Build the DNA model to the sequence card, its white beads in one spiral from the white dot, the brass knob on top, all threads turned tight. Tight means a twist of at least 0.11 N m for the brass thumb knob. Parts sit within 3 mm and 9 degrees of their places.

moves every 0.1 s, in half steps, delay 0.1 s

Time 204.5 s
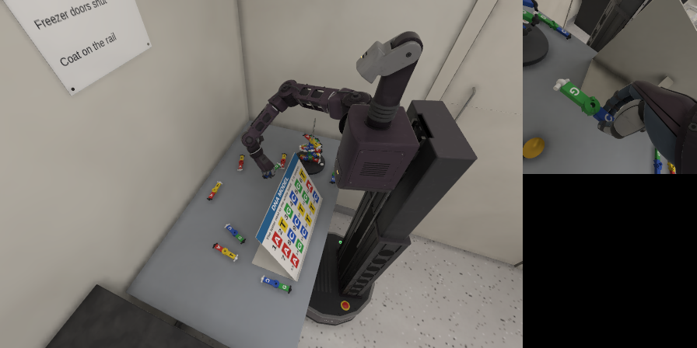C549 R499718440499600501574501433014t513526604i519553605m506553605r492534549l482533544e526639479

R485392514500536498500e538446536
R485392514500538498500e534446531
R484392512500538500500e540450529
R484392512500538500500e537454526
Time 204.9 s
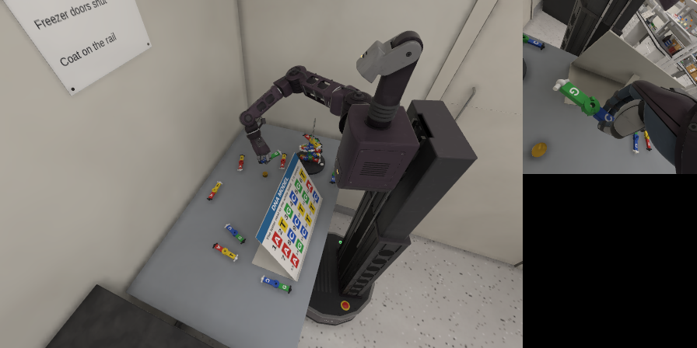C549 R495694443500600501552501415014t513526604i520553605m506553605r492534548l482534543e535626488

R485392514500538500500
R485392514500538498500
R485392514500536498500
R485394514500536500500
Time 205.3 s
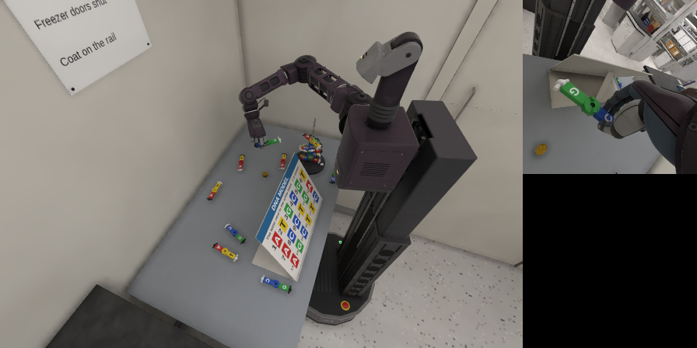C549 R492675446500600501531501405014t513526604i520553605m506553605r492534548l482534543e541620491

R486412510500530500500e522466507
R489434507500524500500
R495462503
hold
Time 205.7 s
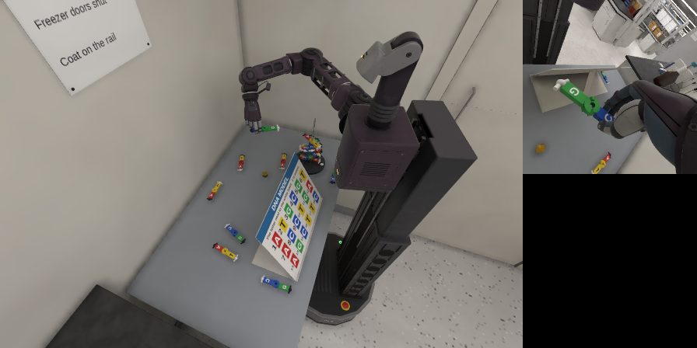C549 R490658448500600500512500401014t513526604i520553605m506553605r492534548l482534543e545614492

R500498498500500500500
hold
hold
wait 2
R501500496
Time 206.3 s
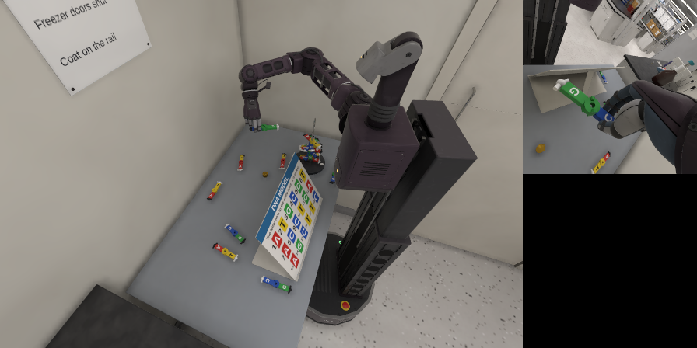C549 R489658448500600500512500401014t513526604i520553605m506553605r492534548l482534543e546613493

hold
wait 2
B499500497
B498500487
B496500472
